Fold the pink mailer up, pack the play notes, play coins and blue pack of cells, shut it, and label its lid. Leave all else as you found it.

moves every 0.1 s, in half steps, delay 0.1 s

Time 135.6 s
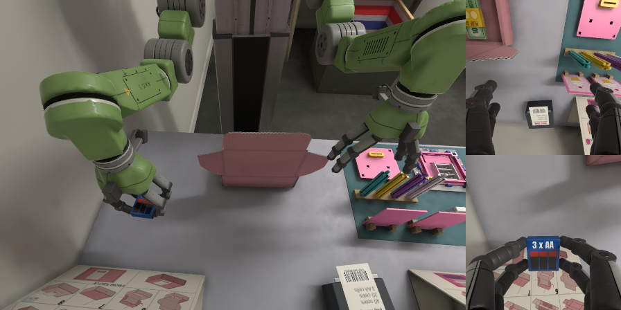C557 R457614295499599489599500489041t518472646i518529646m482528646r482471647e466584371 L575608312500598483600500498126t518574647i518426647m482426646r482574647e571586389

R543470540496490501500
hold
hold
hold
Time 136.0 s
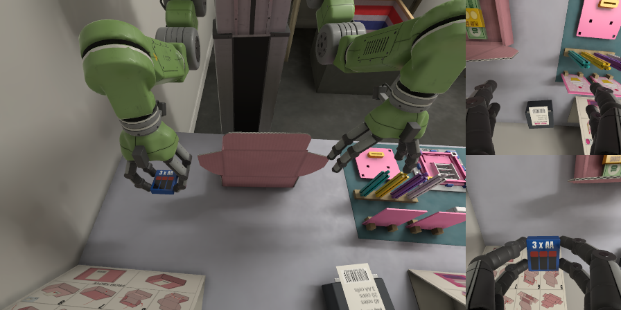C557 R466608303499599485600501496041t518472646i518529646m482528646r482471647e469583380 L575608312500598483600500498126t518574647i518426647m482426646r482574647e571586389

R500498502
B499500500
B491500500
B477500500
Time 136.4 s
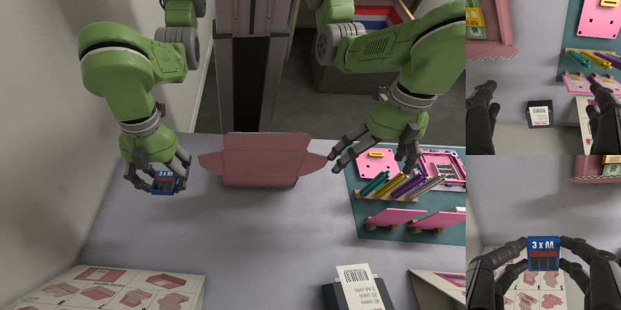C557 R465608302499599486600500496041t518472646i518529646m482528646r482471647e469582380 L575608312500598483600500498126t518574647i518426647m482426646r482574647e571586389

B461500500
B449500500
B444500500
B445500500
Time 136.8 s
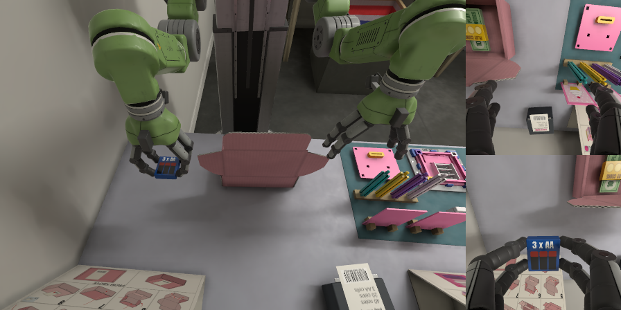C557 R465608315499599486600500496041t518472646i518529646m482528646r482471647e469582394 L575609325500599483600500498126t518574647i518426647m482426646r482574647e570586403

B454500500
B468500500
B485500500
hold
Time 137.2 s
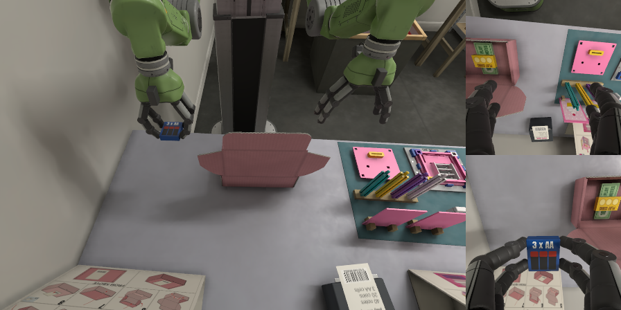C557 R465607338499599485600500496041t518472646i518529646m482528646r482471647e468582412 L574607347500598482600500498126t518574647i518426647m482426646r482574647e570586421

hold
hold
hold
hold
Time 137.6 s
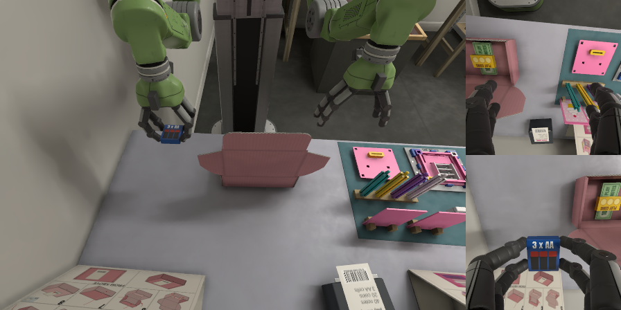C557 R465608335499599486600500496041t518472646i518529646m482528646r482471647e468582413 L574609344500599483600500498126t518574647i518426647m482426646r482574647e570586422

hold
hold
hold
hold
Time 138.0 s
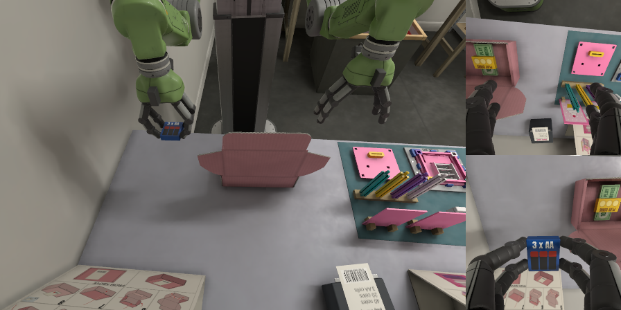C557 R465607337499599486600500496041t518472646i518529646m482528646r482471647e468582413 L574608346500598482600500498126t518574647i518426647m482426646r482574647e570586423

hold
R536504519e511502516
R575510536
R596518540
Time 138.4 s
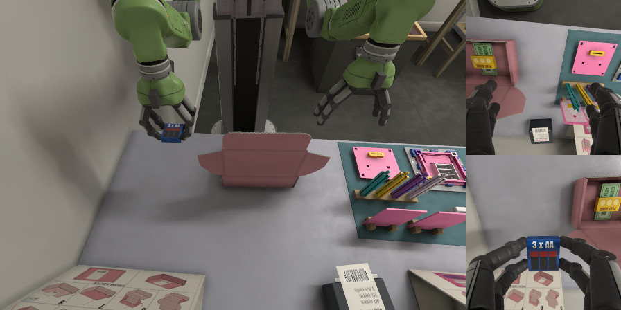C557 R467608337499599486600500496041t518472646i518529646m482528646r482471647e469582414 L574608345500598483600500498126t518574647i518426647m482426646r482574647e570586423

R595524534502500500500
R590538521506500499500
R586552509508500498500
R582560502508500498500
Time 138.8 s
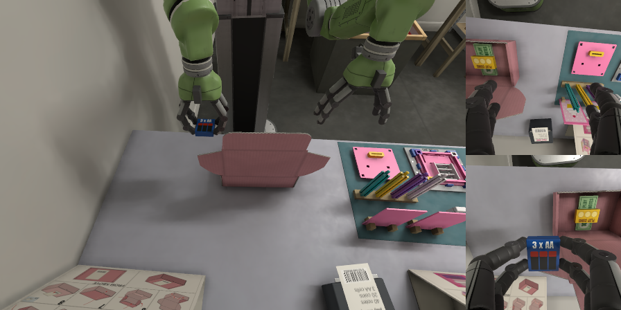C557 R486614344499599487600501496041t518472646i518529646m482528646r482471647e474587419 L575608346500598482600500498126t518574647i518426647m482426646r482574647e570586422

R582558502508500498500
R580556504508500498500
R580556504507498496500
R571556498505498497500
